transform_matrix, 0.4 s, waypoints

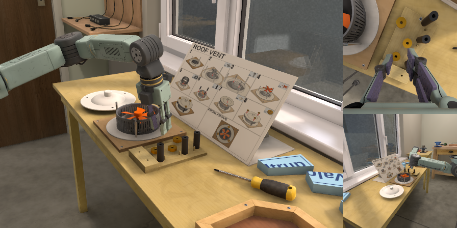R 724 -229 108, 20 7 -98, 44 -90 2, 31. Base. Camera 264 -1075 568, 47 79 -40, 86 -50 1
matrix: 0.877 0.436 0.202 0.724 0.430 -0.900 0.075 -0.229 0.214 0.022 -0.977 0.108; gripper: 0.031
base: 0.000 0.000 0.000

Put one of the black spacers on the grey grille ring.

matrix: 0.895 0.446 0.007 0.710 0.446 -0.895 0.005 -0.266 0.008 -0.001 -1.000 0.097
